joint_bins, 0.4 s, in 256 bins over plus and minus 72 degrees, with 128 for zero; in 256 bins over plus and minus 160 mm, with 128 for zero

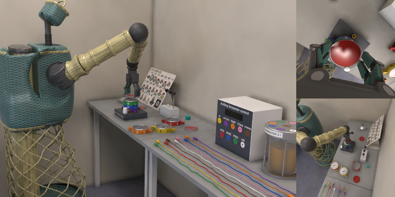R joints 128 29 50 119 -68 -60 55, 617 -58 164, 0 0 -100, 29 -96 0, 86. Torso joints 570. Base. Camera -618 -2488 780, 48 85 -23, 87 -49 2

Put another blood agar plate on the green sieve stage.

126 128 126 131 124 131 132 191 129 128 128 128
